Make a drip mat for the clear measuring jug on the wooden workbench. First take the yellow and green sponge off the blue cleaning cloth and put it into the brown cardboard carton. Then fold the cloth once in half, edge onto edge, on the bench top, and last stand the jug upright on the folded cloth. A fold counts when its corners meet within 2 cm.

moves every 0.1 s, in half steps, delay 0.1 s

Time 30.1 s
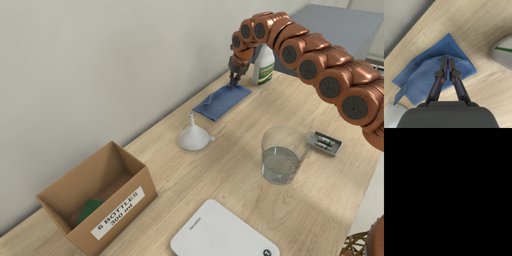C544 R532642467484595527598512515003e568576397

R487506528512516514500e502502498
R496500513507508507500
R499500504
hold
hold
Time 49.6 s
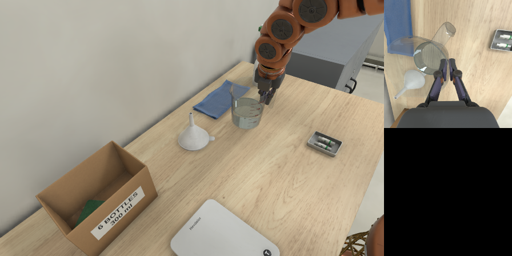C544 R546612401508596527584508446005e574522345

R468490600
R470492598
R468492598505500505500
R471494594
R472494584
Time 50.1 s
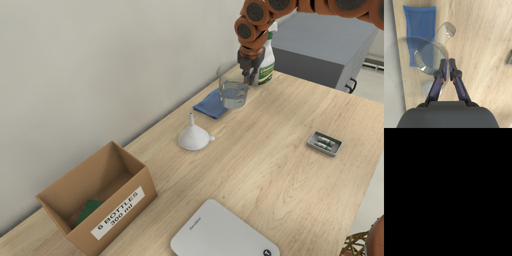C544 R538611427508596527584509446005e568532366

R476494577
R480500567
R481514560
R485530546
R491536527
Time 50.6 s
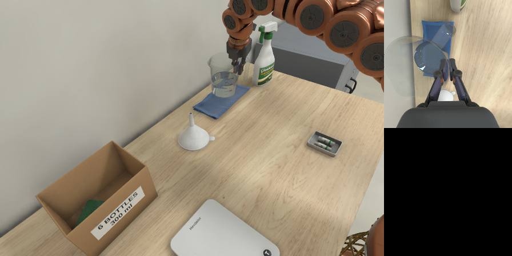C544 R532614444507596528584509446005e563547380

R496528509
R500512500
hold
R500496498
hold
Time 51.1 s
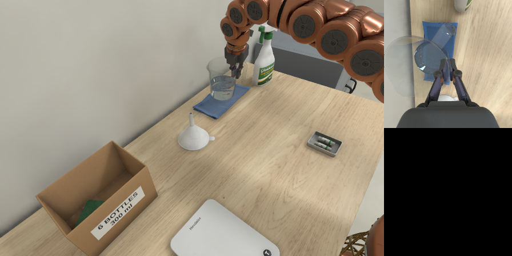C544 R532618446507596528584510446005e563549381

hold
R500500498
R500504498
R500506498
R500506498
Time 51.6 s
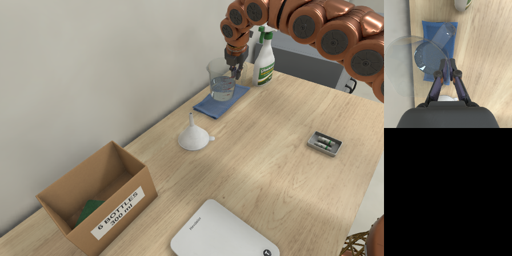C544 R532619445507596528584510446005e563550381

R500506498
R500506498
R500506500
R500506500
R500496500
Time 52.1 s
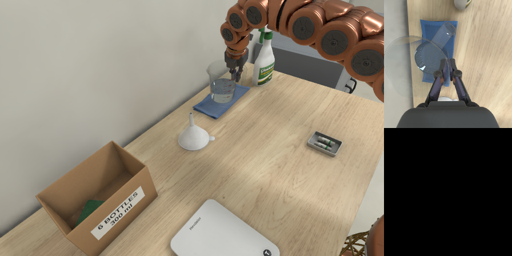C544 R532622445507596528584510446005e563550381

hold
hold
hold
hold
hold
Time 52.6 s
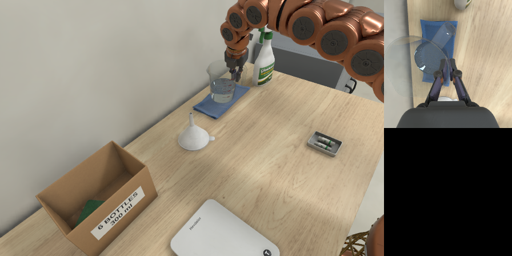C544 R532621445507596528584510446005e563550381

R500500500500500500528
hold
hold
hold
hold
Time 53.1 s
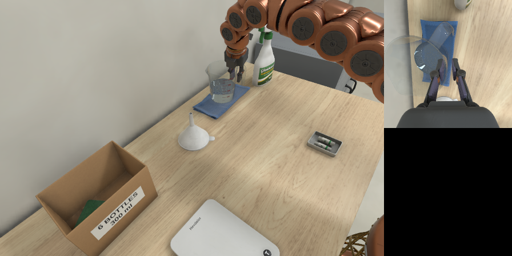C544 R532621445507596528584509446025e563550381

hold
hold
R498490498
R499476494
R496456487
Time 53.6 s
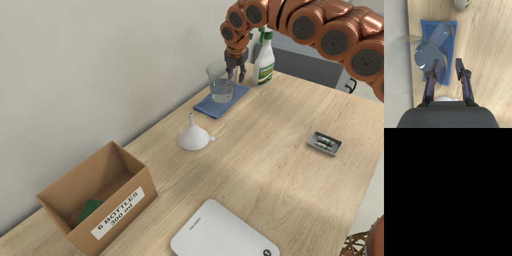C544 R532619445507596528584510447034e563549380

R497440481500500500503
R498430475
R503426470500500500512
R516436456
R530448445
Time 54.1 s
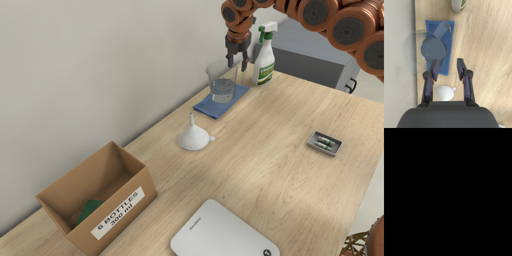C544 R533602437506596529584510447047e565537373

R540454438498500500509
R541458440
R536460448500500500509
R528470458
R519482473
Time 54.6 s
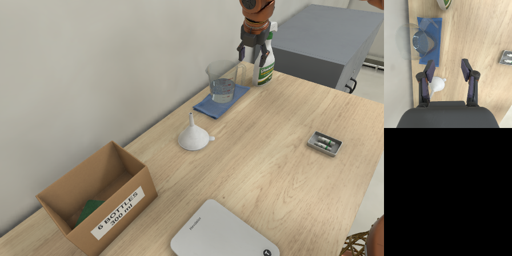C544 R542592423506595529584511447059e574521359

R508490489
hold
hold
hold
hold
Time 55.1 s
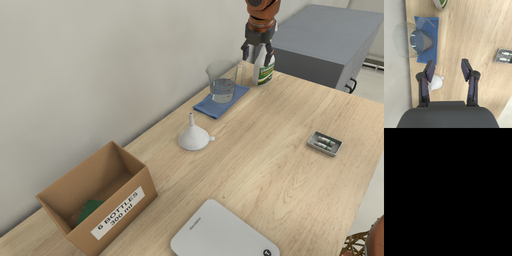C544 R543591421506596529584510447060e575520358

hold
hold
hold
hold
hold
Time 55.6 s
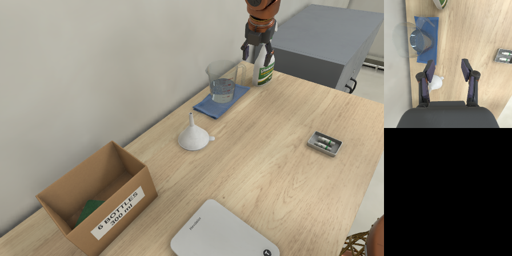C544 R543591421506596529584510447060e575520358

hold
hold
hold
hold
hold
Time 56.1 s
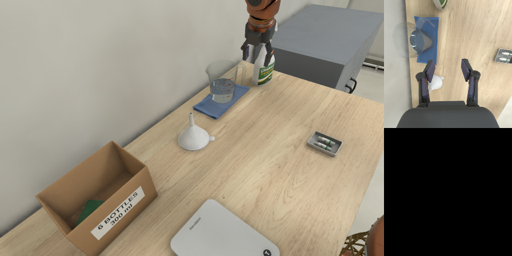C544 R543591421506596529584510447060e575520358

hold
hold
hold
hold
hold
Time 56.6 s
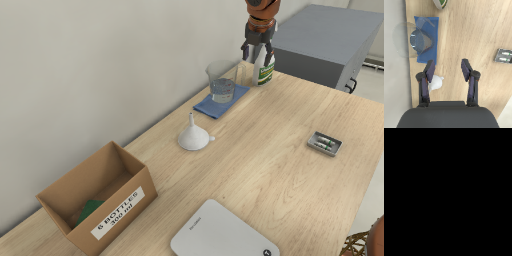C544 R543591421506596529584510447060e575520358

done
